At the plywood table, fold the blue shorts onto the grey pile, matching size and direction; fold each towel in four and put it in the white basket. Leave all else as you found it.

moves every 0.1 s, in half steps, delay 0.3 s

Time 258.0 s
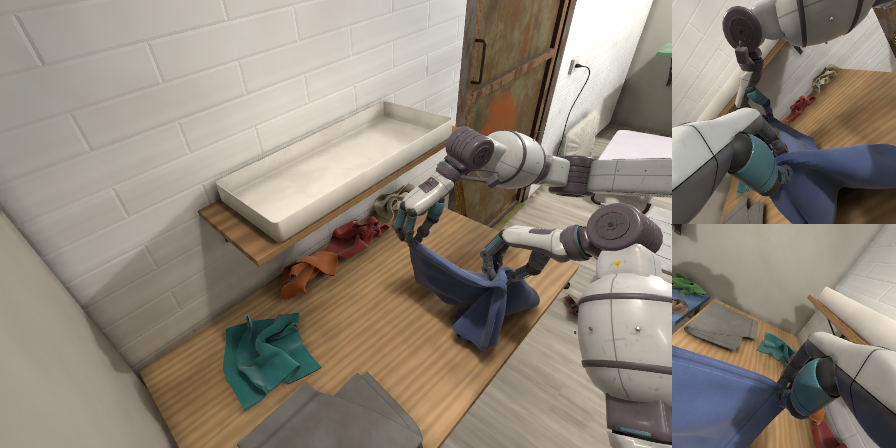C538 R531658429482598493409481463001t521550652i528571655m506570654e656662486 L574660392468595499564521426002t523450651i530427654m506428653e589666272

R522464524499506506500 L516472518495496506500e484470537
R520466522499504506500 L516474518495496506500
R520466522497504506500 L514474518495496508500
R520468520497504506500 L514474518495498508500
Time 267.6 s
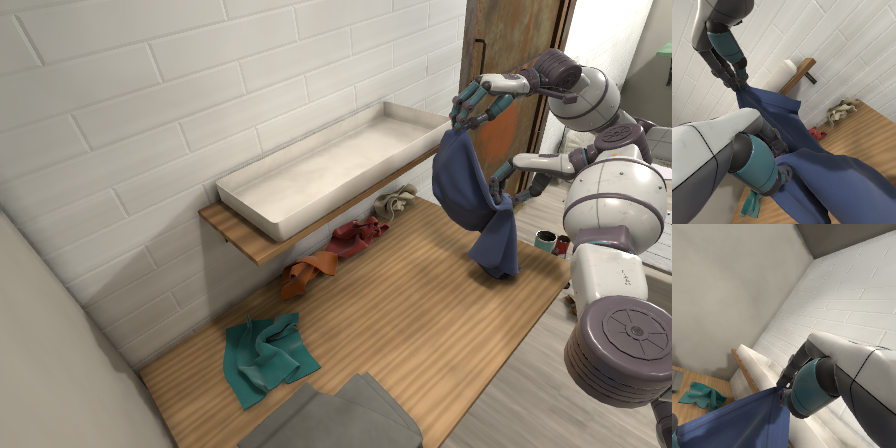C538 R564605463433573487429432483000t520551651i529571655m506568654e704651508 L588647438457590502574536443002t522450651i530427654m506427653e580625317

R469528467505496494500 L481532474500496496500
R469526467505496494500 L479530474502496496500
R471528467505496494500 L481530474502496496500e497518468
R471528467504496496500 L481530474502496496500e498516466
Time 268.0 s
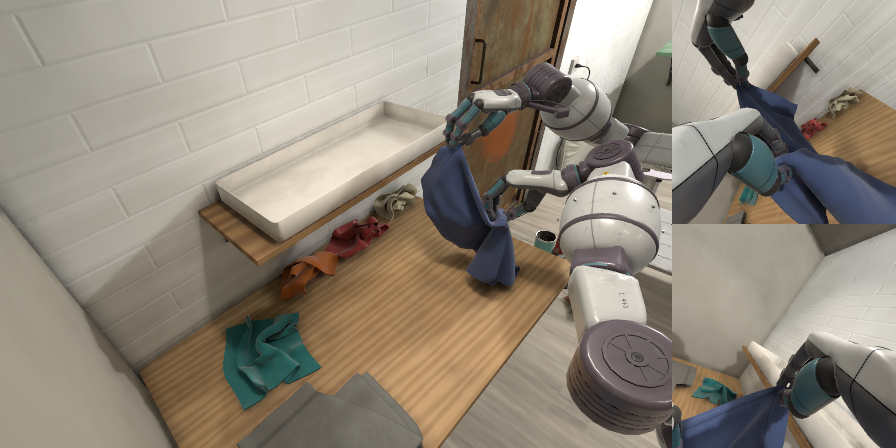C538 R560612458436575486428434479000t520551651i529571655m506567654e700654507 L584654433460591501576534445002t522450651i530427654m506427653e580629313

R471528467504494496500 L481530474502496496500e499518468
R471528467505494494500 L479532474500496496500e499520468
R471528469505496494500 L479532474500496496500e499520468
R469528467505496494500 L481532474502496496500e501520470
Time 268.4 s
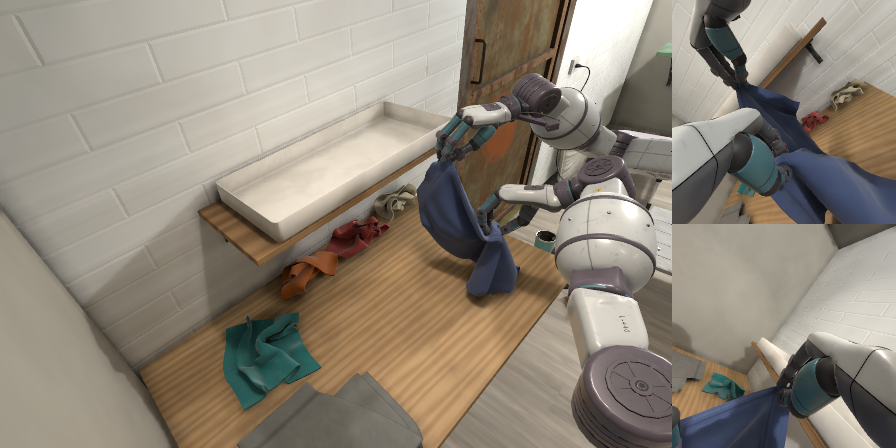C538 R554619451439578487426438475000t520551651i529571655m506567654e691657504 L580660428462592501578533447002t522450651i530427654m506427653e579633306

R471528467505496494500 L481530474502496496500
R471526467502496496500 L481528474502496496500
R471526469504496496500 L480528476502496496500
R469528469505496494500 L484526480
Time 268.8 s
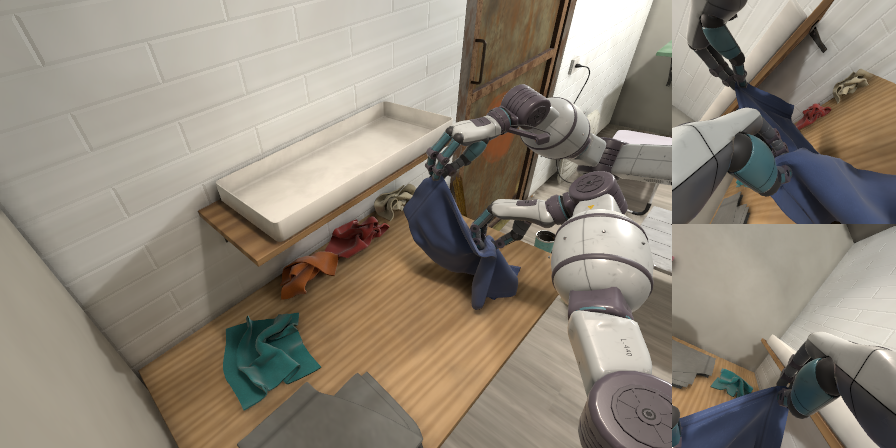C538 R547625445443581487424442470000t520551651i529571655m506567654e683660500 L576667423464593501581532450002t522450651i530427654m506427653e579637299

R471526471505496494500 L484524482502496498500
R471528473504496496500 L486522482
R471528471504496496500 L486522482502498496500e502508476
R471528471504496496500 L484522482502498496500
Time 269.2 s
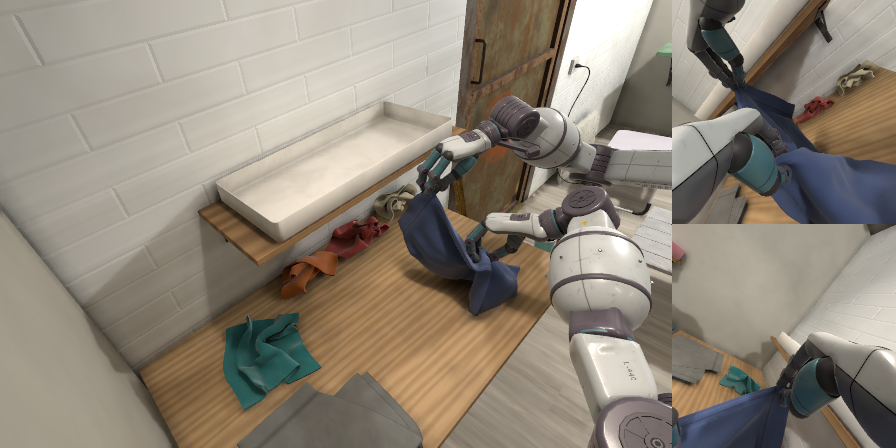C538 R540632437447584488423446465000t520551651i529571655m506567654e674663495 L572673417466594501582531452002t522450651i530427654m506427653e580642292

R471528471504496496500 L482522480
R471530471505496494500 L484524480500498498500
R469528471505496494500 L484522482502496498500
R469528469504496496500 L484522482
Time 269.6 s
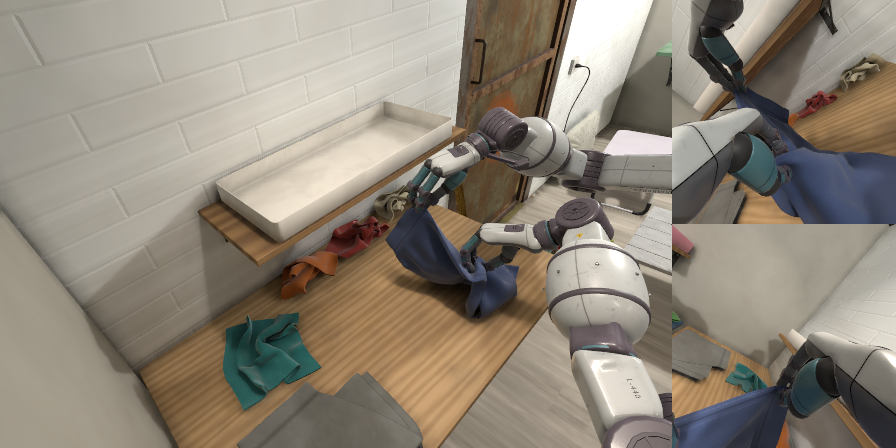C538 R535637432449585489423449462000t520551651i529571655m506567654e669664492 L569677414467594502584530454002t522450651i530427654m506427653e580643288

R471528469504496496500 L484522482502498498500
R471528471504496496500 L484522480502498496500
R471528471505496494500 L484522482e502504476
R471530471505494494500 L486524482502498498500
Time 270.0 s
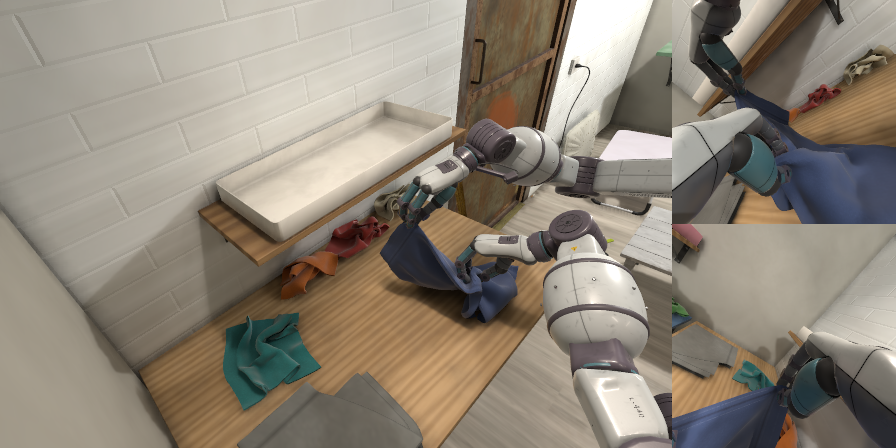C538 R529644426453588491422453458000t520551651i529571655m506567654e662666488 L566682410468595502585530456002t522450651i530427654m506427653e581647284

R471528471504494496500 L484522482502496498500
R471530471504496496500 L484522480
R471528471504496496500 L484522482502498498500
R471528469505496494500 L484522482502498496500
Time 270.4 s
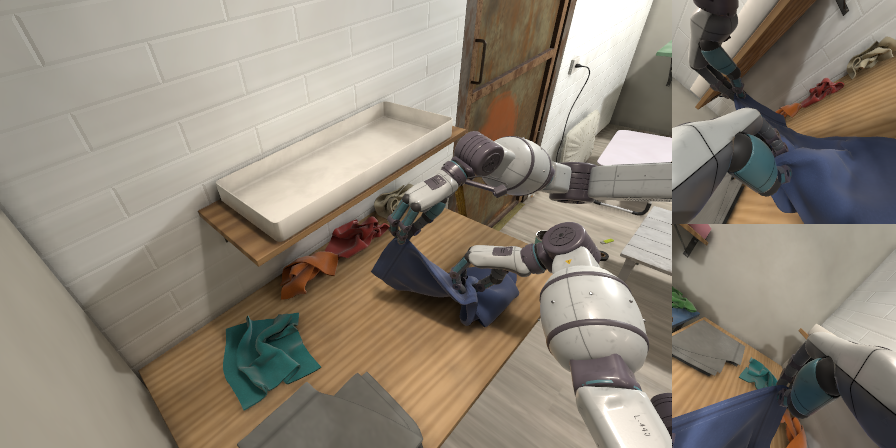C538 R523650420456590492422458454000t520551651i529571655m506567654e655667483 L562686407470595503586529458002t522450651i530427654m506427653e582648279

R471532471505494494500 L484520482
R471536473505492494500 L488518485500498498500
R470540475502492496500 L489518487500498498500
R470540477502492496500 L487516489502498498500
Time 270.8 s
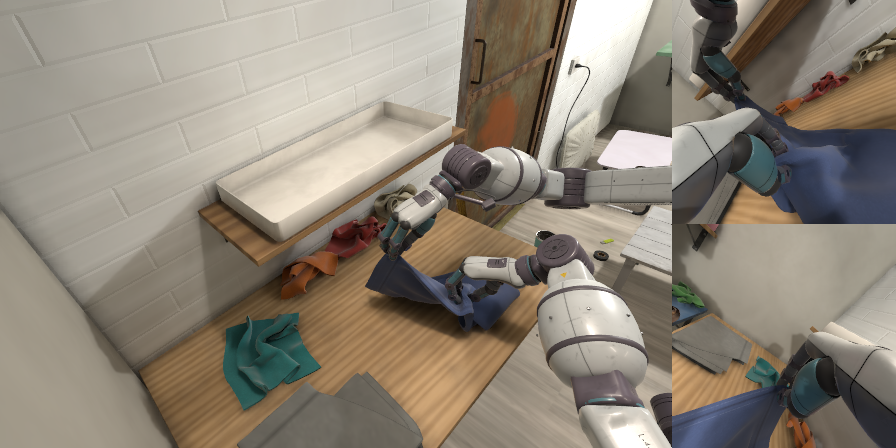C538 R517657414459591493422462450000t520551651i529571655m506567654e649668477 L559691403471596504587528460002t522450651i530427654m506427653e583651274

R470542475503492494500 L485516486502498498500e504502484
R471540473503492494500 L487516487502498496500e504500484
R471538473503492494500 L487514487
R472540475503492494500 L487516487502498498500
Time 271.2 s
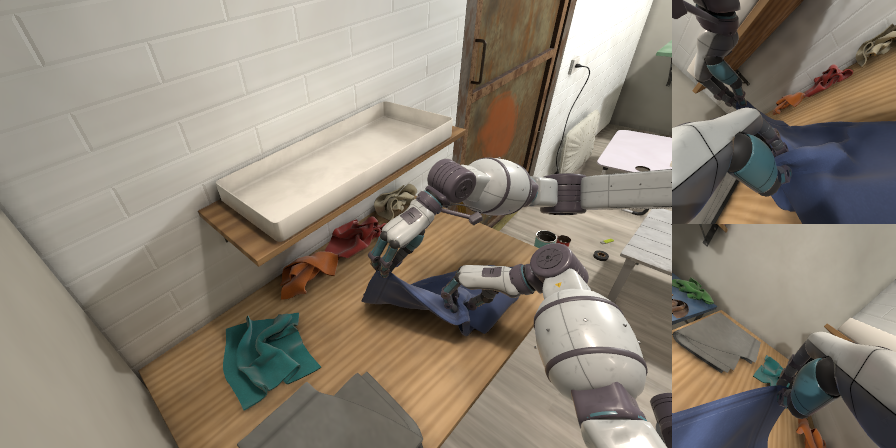C538 R510666408464593493424467444000t520551651i529571655m506567654e642669470 L556695400473596505588527462002t522450651i530427654m506427653e585653270

R472542475503492494500 L487516487502498498500
R470542475503492494500 L487518487502498498500
R471540473503492494500 L487516487502498498500
R472540475503492494500 L487516487502498496500
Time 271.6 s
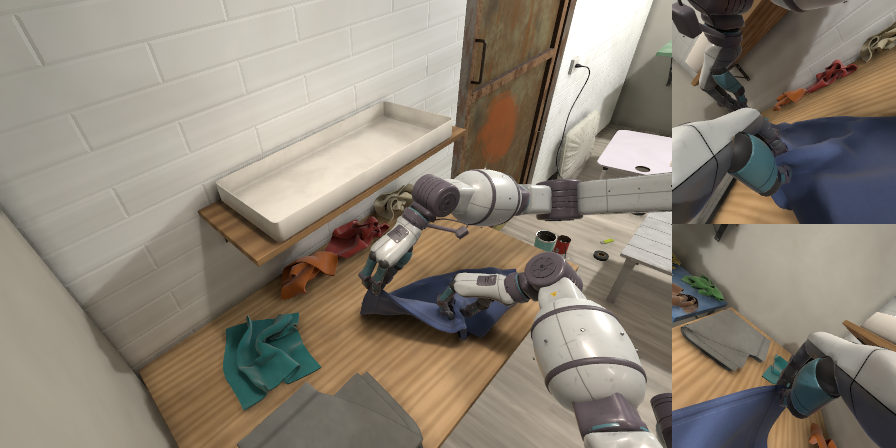C538 R505674403468595493426471439000t521551651i529571655m506567654e637669465 L554698397474597505589526463002t522450651i530427654m506427653e586654268

R474542479503492494500 L489512489
R478544484501492492500 L491508491
R481546486499490488500 L491506491502500500500
R481546486497490488500 L491506491
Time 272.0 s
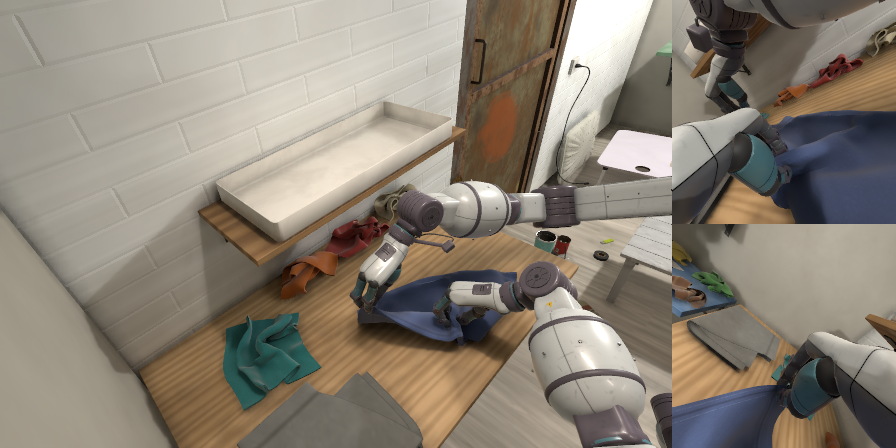C538 R499682397473596493429475434000t521551651i529571655m506567654e632669458 L551702395476597506590525465002t522450651i530427654m506427653e587656265

R479544486499492488500 L491508491502498498500
R479546486499492490500 L493506491e501498490
R479544486499492490500 L491506491502500498500e501496488
R481544488499492490500 L491504493502500500500e501498488
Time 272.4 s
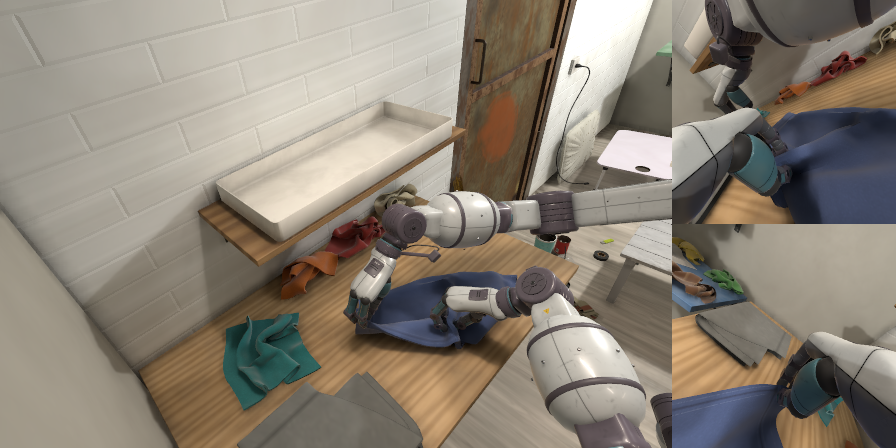C538 R495692394481598491432480430000t521551651i529571655m506567653e626668451 L549703393477597507590524465002t522450651i530427654m506427653e588657262

R487526491501494494500 L494504495
hold
hold
hold
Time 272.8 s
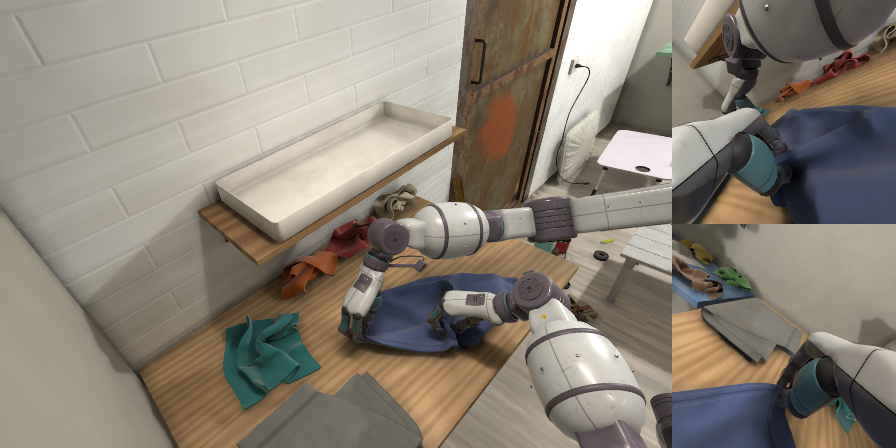C538 R491701391490599489435485426000t521551651i529571655m506567653e620666442 L547704391478597509591524466002t522450651i530427654m506427653e588656260

hold
hold
R498502500
hold
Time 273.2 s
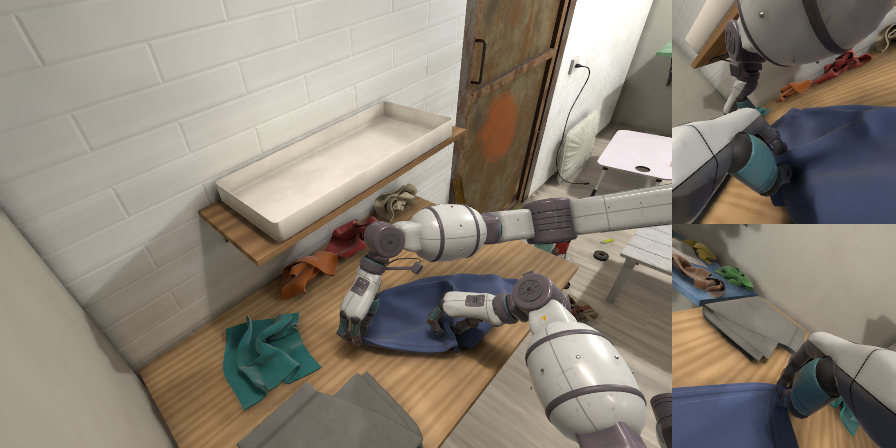C538 R491703391490599489435486425000t521551651i529571655m506567653e619666441 L547705391477597509591524466002t522450651i530427654m506427653e588656260

L500500500
hold
hold
R500502500t504525489i500479491m500493496
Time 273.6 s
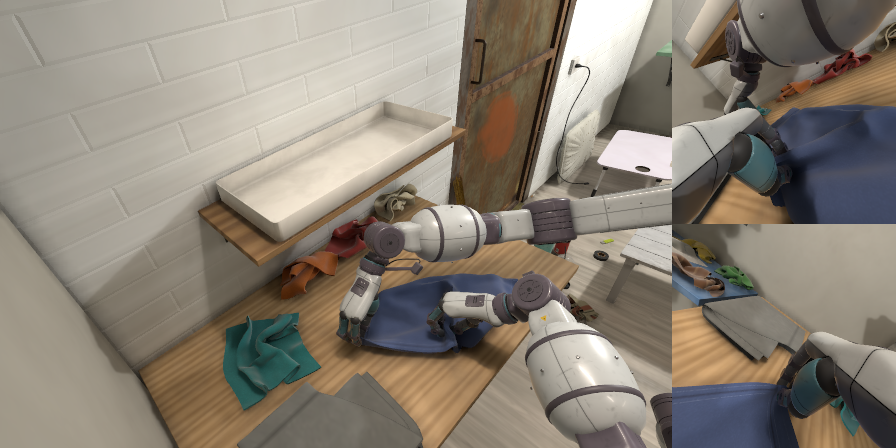C538 R491703390490599489435486425000t521551651i529571655m506567653e619666440 L547705391477597509591524466002t522450651i530427654m506427653e588656260

R500504500t502513495i501487495m500498498
R500506500t501496501i501500499m500506501
R500506500t501494502i501500500m500505501
R500506500t500490502i500504500m500508501
R500502502500502500500i500502500m500504501
R506488503499508506500t500493500i500505500m500505500e517508526
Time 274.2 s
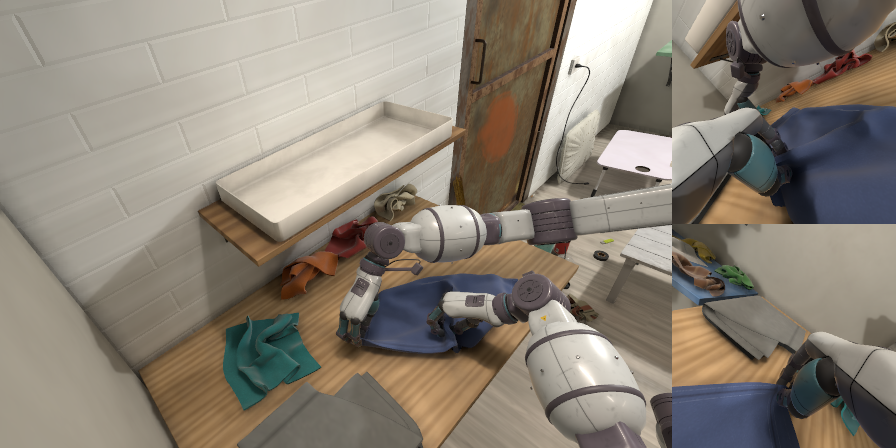C538 R491704390490599489435486425000t521550652i530572655m506568653e619666440 L547705391477597509591524466002t522450651i530427654m506427653e588656260

R514472503499514514500t500499500i500501500m500501500
R519464506496516518500t500497500i500504500m500503500 L500500500
R521466506496516518500t500499500i500501500m500501500
R525470511496516516500t500496500i500505500m500505500
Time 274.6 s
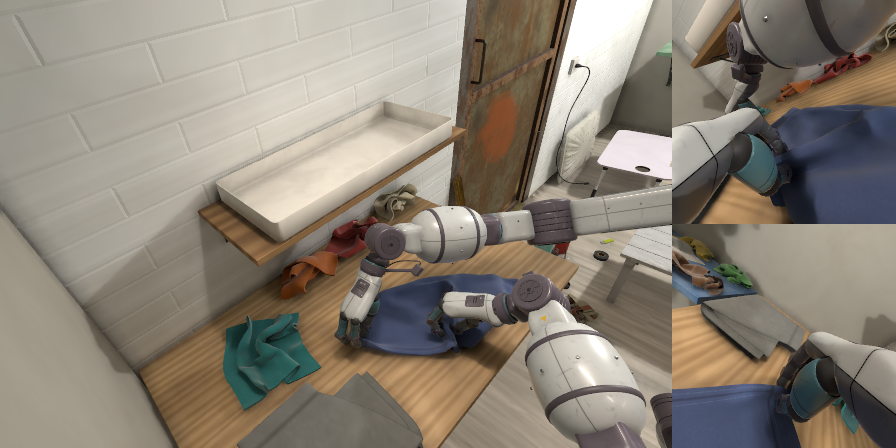C538 R491704391489599490434485427014t521540653i530575654m506575655e620667442 L547705391477597509591524466002t522450651i530427654m506427653e588656260

R532476517497518512500t500499500i500501500m500501500
R539480530495518506500t500496500i500504500m500504500
R546486539496520502500t500499500i500501500m500501500
R550488543496520500500t500495500i500504500m500504500
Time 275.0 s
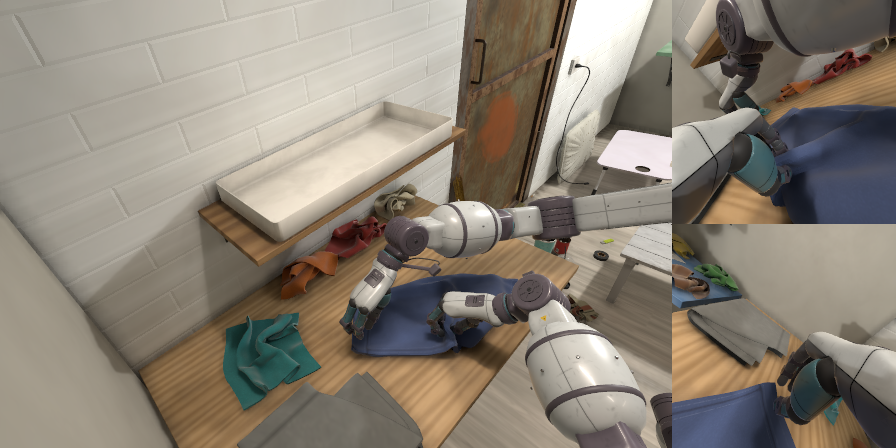C538 R495696392476596490428475435020t521538653i530578655m506578654e629673452 L547705391477597509591524466002t522450651i530427654m506427653e588656260

R552490544496520500500t500499500i500501500m500501500
R554488546496520500500t501496500i500504500m500504500
R554486546496520500500t501499500i500501500m500501500
R555486548496522500500t500496500i500504500m500504500e554506544
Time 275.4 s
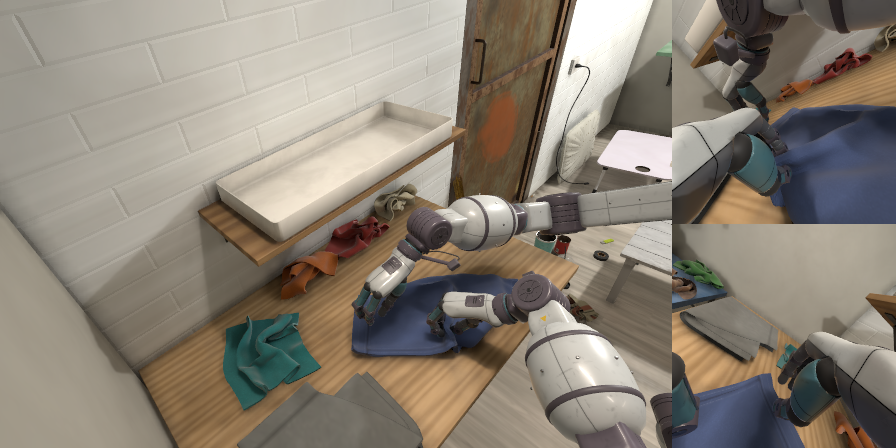C538 R504693400471595491420471447026t521535653i530581655m506581654e640677462 L547705391477597509591524466002t522450651i530427654m506427653e588657260

R555488548496522498500t500499500i500501500m500501500
R557488548496522498500t500496500i500504500m500504500
R557488548496522498500t500499500i500501500m500501500
R557490548496520498500t500496500i500504500m500504500
